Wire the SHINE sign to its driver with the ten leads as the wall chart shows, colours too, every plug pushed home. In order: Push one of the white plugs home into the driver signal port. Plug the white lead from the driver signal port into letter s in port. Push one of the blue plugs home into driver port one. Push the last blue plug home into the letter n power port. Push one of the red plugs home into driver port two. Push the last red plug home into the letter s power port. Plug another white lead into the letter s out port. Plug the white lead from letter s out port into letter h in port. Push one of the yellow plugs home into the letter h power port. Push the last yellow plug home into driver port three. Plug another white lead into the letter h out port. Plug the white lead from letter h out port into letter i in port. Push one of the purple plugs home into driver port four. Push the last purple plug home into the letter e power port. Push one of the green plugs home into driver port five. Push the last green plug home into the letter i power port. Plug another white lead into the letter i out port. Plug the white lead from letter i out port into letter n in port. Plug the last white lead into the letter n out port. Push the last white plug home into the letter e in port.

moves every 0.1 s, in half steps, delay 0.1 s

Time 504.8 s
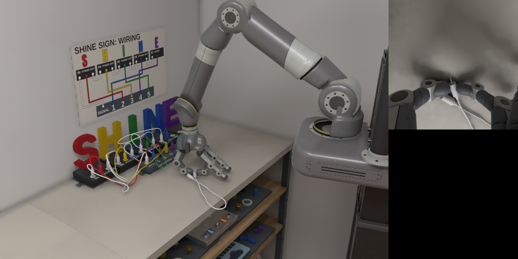C523 R501696606508600498597491476009t500483658i530625657m500515661r470623659e534542575

Rt500508494i500492507m500485490r500494505
Ri500491507r500491507
Rt500510495i500492507m500485492r500491507
Ri500492506r500494504
Ri500492505r500497502
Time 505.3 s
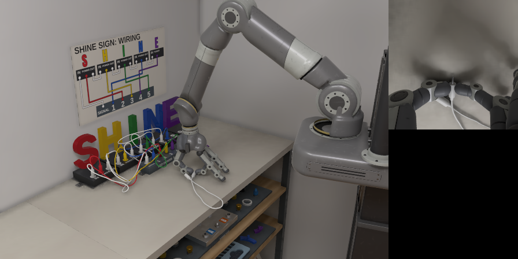C523 R501696606508600498597491476005t500484657i530615665m500512659r470611668e534542575

Ri500492505
Ri500493504r500501499
R500496500i500492504
R496480496
R488462490500494500500i500493503
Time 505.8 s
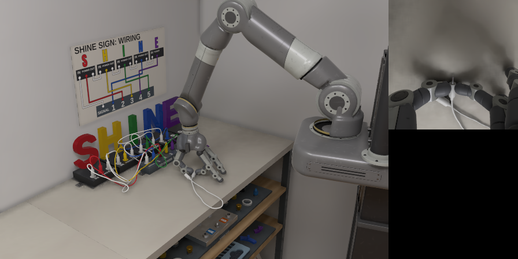C523 R501695605509600498597491476005t500484657i530602673m500512659r470604673e534541574

R473456476500470500500i500494503
R459462464500448500500
R455476463500438500500
R458488463500436500500
R459496467500436500500e495504494
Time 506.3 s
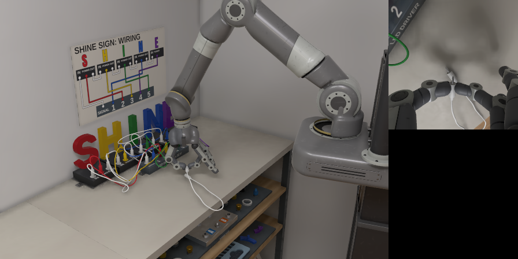C523 R492686598508600501598491516005t500484657i530596676m500512659r470603673e535536568

R459502464500436500500e493508498
R462508464500436500500
R461514466500436500500
R461524466500438500500
R465532470499442501500
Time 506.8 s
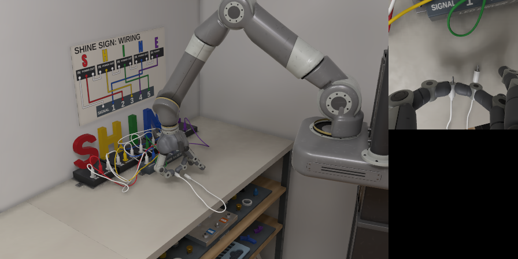C523 R481688588506600506571491570005t500484657i530595676m500512659r470603673e531541566

R477536478499464501500
R488534490501486501500
R496520496
hold
hold
